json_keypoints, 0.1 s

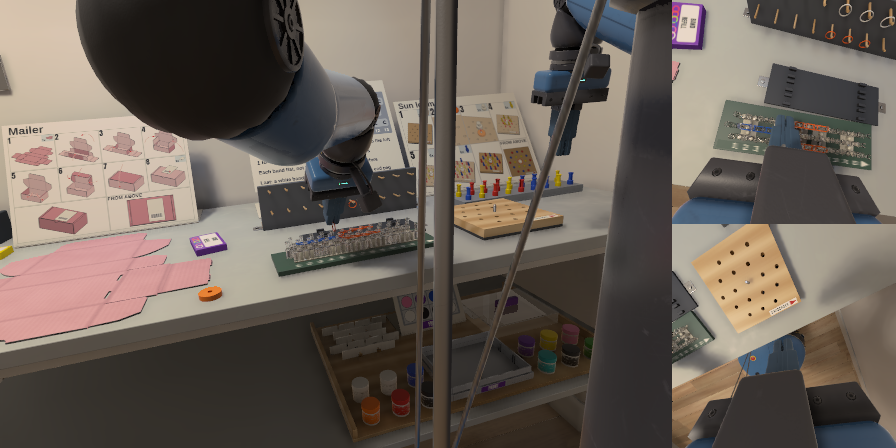R 434 -187 163, 14 0 -99, 0 -100 0, 2. L 415 209 78, 59 19 -79, 31 -95 0, 1. Base. Camera -223 172 250, 96 4 -28, 2 -100 -8
{"right": {"points": [417.7, -186.5, 282.1, 434.4, -176.0, 163.3, 434.5, -197.5, 163.3]}, "left": {"points": [345.1, 185.8, 172.9, 418.6, 198.9, 78.4, 412.1, 218.6, 78.4]}, "base": [0.0, 0.0, 0.000]}

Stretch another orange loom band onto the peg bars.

{"right": {"points": [417.8, -186.6, 282.0, 434.6, -173.9, 163.2, 434.7, -199.7, 163.3]}, "left": {"points": [344.8, 185.1, 166.1, 419.3, 197.1, 72.0, 411.6, 220.3, 72.1]}}
